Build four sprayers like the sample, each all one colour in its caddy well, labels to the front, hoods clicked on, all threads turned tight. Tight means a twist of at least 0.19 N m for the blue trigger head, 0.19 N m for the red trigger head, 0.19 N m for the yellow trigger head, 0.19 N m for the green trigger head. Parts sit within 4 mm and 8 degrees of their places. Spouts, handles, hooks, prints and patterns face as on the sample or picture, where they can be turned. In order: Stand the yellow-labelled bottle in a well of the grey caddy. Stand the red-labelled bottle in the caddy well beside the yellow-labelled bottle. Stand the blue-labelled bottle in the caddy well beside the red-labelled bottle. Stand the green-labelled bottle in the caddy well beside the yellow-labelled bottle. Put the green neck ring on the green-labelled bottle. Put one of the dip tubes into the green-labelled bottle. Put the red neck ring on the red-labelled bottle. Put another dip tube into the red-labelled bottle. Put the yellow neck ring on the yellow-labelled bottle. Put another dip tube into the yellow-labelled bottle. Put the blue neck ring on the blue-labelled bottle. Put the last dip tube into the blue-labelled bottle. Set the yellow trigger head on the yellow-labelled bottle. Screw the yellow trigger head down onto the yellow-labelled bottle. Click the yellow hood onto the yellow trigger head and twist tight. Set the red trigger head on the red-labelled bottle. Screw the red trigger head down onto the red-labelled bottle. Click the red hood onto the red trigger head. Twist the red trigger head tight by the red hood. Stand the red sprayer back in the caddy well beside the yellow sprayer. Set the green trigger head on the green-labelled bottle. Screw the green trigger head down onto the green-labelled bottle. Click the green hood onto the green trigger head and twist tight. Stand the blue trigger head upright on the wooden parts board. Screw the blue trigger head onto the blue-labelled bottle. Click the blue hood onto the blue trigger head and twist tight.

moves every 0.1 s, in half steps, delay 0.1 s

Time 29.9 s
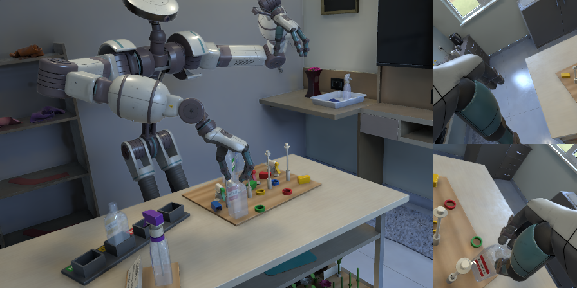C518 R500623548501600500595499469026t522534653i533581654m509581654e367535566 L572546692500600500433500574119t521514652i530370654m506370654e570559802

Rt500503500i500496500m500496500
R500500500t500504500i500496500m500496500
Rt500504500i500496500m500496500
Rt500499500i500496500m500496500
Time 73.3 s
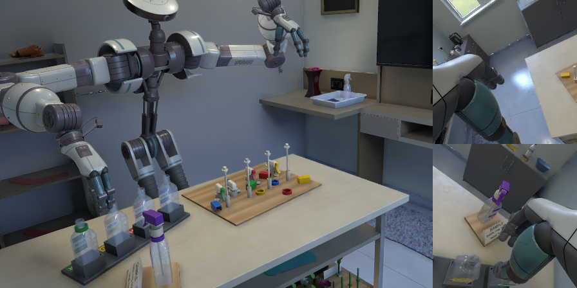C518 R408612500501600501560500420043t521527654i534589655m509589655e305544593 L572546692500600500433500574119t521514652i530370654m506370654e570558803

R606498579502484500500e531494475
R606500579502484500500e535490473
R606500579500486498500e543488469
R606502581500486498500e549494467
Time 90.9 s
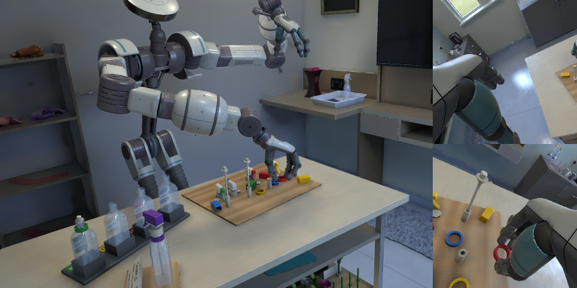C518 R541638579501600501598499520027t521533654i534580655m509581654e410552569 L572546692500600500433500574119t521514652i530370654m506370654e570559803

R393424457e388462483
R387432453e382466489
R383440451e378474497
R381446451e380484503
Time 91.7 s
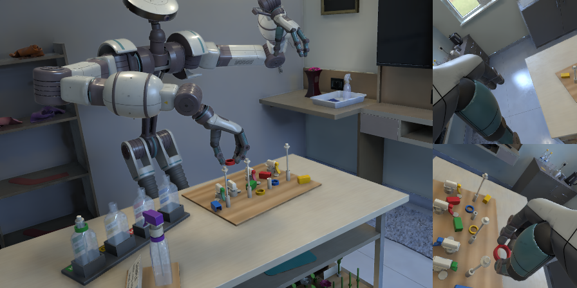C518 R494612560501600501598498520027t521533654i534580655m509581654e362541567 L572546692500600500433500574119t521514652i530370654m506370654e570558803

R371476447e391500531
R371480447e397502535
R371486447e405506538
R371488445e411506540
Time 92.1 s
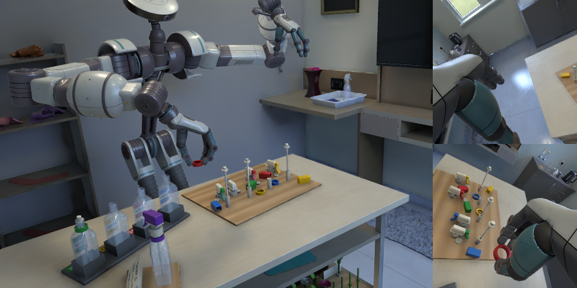C518 R468607549502600501598498520027t521533654i534580655m509581654e339541573 L572546692500600500433500574119t521514652i530370654m506370654e570558803

R369500445e417508542
R371506447500500502500e421508544
R381518451e433506540
R399530457
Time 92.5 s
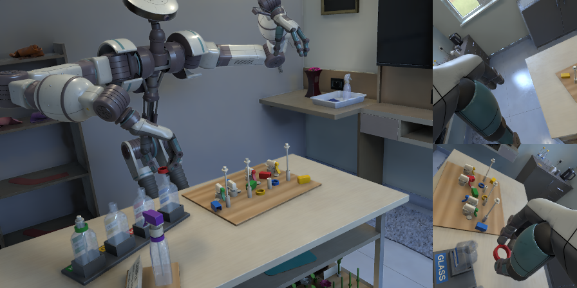C518 R441607539502600500598498520027t521533654i534580655m509581654e321542582 L572546692500600500433500574119t521514652i530370654m506370654e570558803

R427536468
R457536479
R480526491
hold
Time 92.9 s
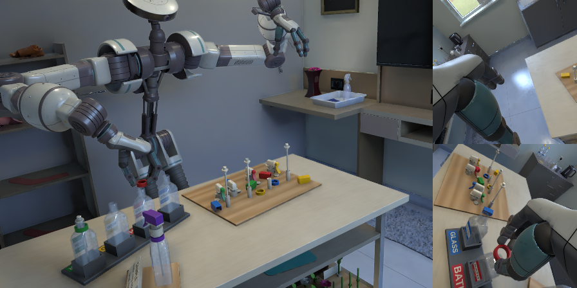C518 R427614533501600501598498520027t521533654i534580655m509581654e313544587 L572546692500600500433500574119t521514652i530370654m506370654e570558803

R500500500
hold
hold
R498502498500500502500
R498506498502500504500
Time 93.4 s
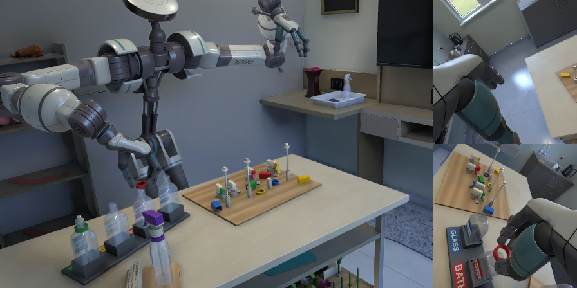C518 R427614533501600500598499520027t521533654i534580655m509581654e313544587 L572546692500600500433500574119t521514652i530370654m506370654e570558803

R498506496504500506500
R498506496504500506500
R498508498
R500510500
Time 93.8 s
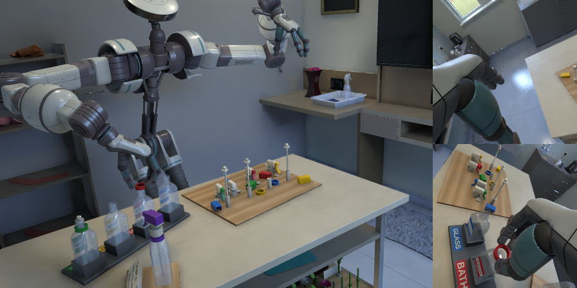C518 R426615532497600502598502520027t521533654i534580655m509581654e315544586 L572546692500600500433500574119t521514652i530370654m506370654e570558803

R500512500
R500512500
R500512500
R500512500
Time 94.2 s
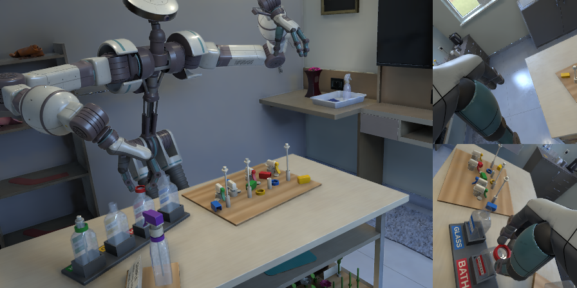C518 R426618532497600503598502520027t521533654i534580655m509581654e315545586 L572546692500600500433500574119t521514652i530370654m506370654e570558803

R500512500
R500512502
R500510500
R500512500
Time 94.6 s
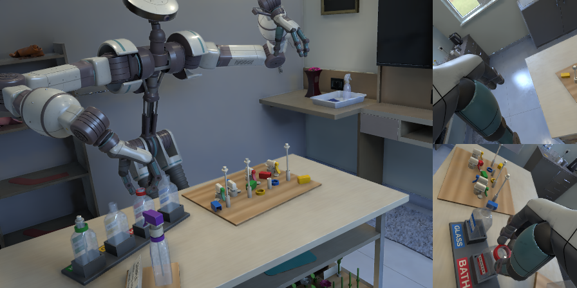C518 R426620532497600503598502520027t521533654i534580655m509581654e315545586 L572546692500600500433500574119t521514652i530370654m506370654e570558803

R500512500
R500512500
R500512500
R500512500
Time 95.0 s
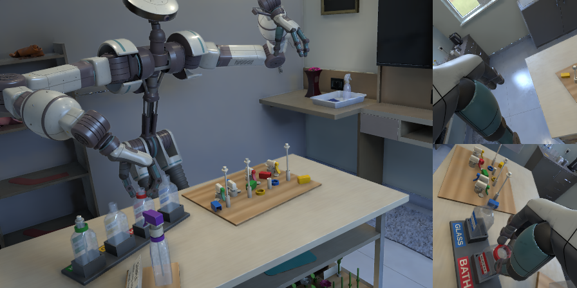C518 R426623532497600503598502520027t521533654i534580655m509581654e316546586 L572546692500600500433500574119t521514652i530370654m506370654e570558803

R500498500
hold
hold
hold
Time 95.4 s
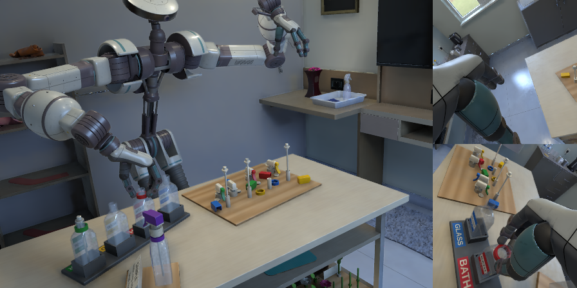C518 R426623532497600502598502520027t521533654i534580655m509580654e316546586 L572546692500600500433500574119t521514652i530370654m506370654e570558803

R500500500
hold
Rt501504499i499497499
Rt500501500i500499500m500499500
Rt500499500i500501500m500501500
hold
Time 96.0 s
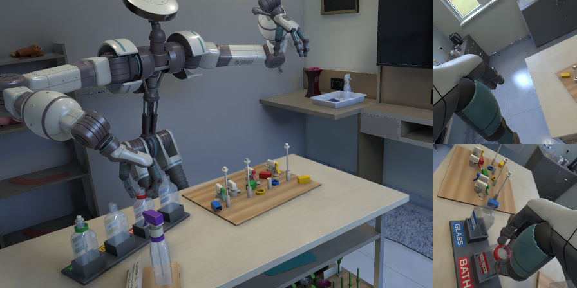C518 R426623532497600503598502520029t521532654i534581655m509581654e316546586 L572546692500600500433500574119t521514652i530370654m506370654e570558803

Rt500499500i500501500m500502500
R500500500500498500500i500501500
R500494500t500497500i500504500m500504500
R500474500t500494500i500508500m500507500
R502448502t501496500
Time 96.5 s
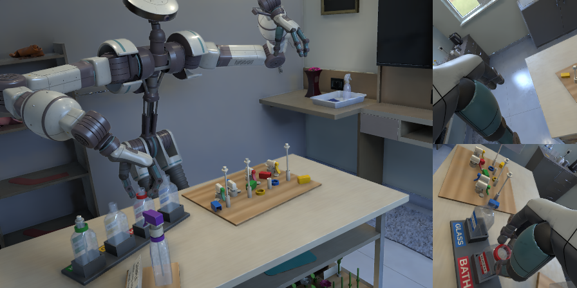C518 R426622532497600503598502521033t521530654i534583655m509583654e316546585 L572546692500600500433500574119t521514652i530370654m506370654e570558803

R516424510500502500500
R537414521500504500500
R565420536500508500500
R591434548500510500500e533482479
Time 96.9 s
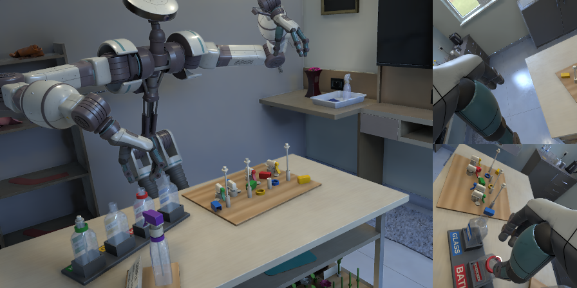C518 R430608534497600502598502520043t521526654i534589655m509589654e315544586 L572546692500600500433500574119t521514652i530370654m506370654e570558803

R607456559500512498500e541482475
R613472561498514498500i499500500
R614490565498514498500
R616500565498514498500
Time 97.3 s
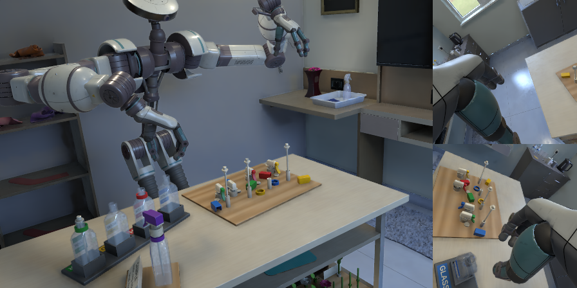C518 R450598545498600502599502511043t521526654i534590655m509589654e323541581 L572546692500600500433500574119t521514652i530370654m506370654e570558803

R616510565500514496500e573490466
R616516565500512496500e579488466
R614522565498512498500e589490466
R614528565498514498500e595496468
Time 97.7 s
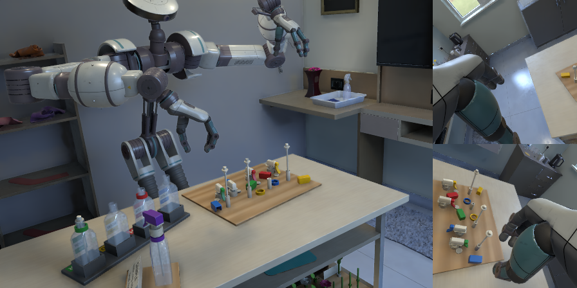C518 R475599559499600502600501501043t521526654i533590655m509589654e339539573 L572546692500600500433500574119t521514652i530370654m506370654e570558803

R614532563498514496500e599498472
R608540563498512496500e603504477
R599544556498510498500e596508482
R583546546498510498500e586514486
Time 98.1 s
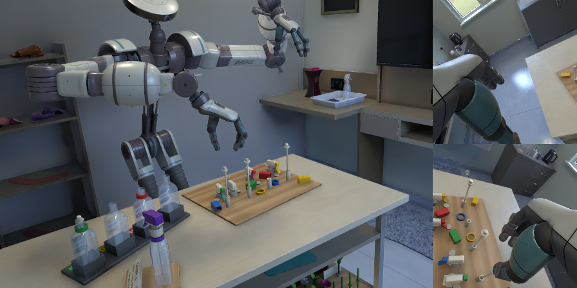C518 R498605572500600502600500492043t521526654i533590655m509589654e360538567 L572546692500600500433500574119t522514652i530370654m506370654e570558803

R561542534498508498500e564514492
R535540523500504498500
R518516508
hold
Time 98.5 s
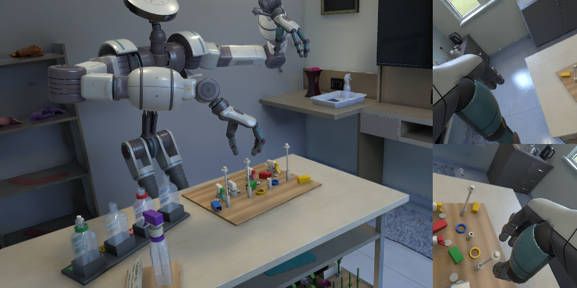C518 R512614580500600501599500487043t521526654i533590655m509589654e375540565 L572546692500600500433500574119t521514652i530370654m506370654e570559803

hold
hold
R500516500t500504500i500497500m500499501
R498530500t500507500i500494500m500496501
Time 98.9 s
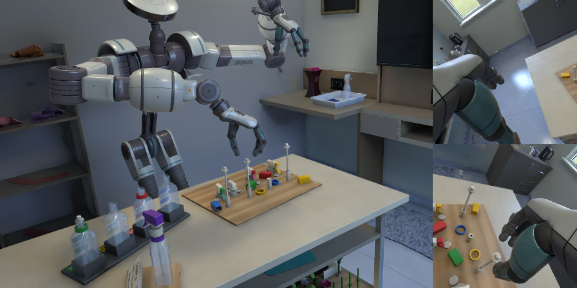C518 R512614580501600501599499487043t521526654i533590655m509589654e375541565 L572546692500600500433500574119t521514652i530370654m506370654e570558803

R498536500500502500500t500507499m500495500
R498530500t500506500i500494500m500494500
R500522500t500505500i500494500m500494500
R500514500i500494500m500495500
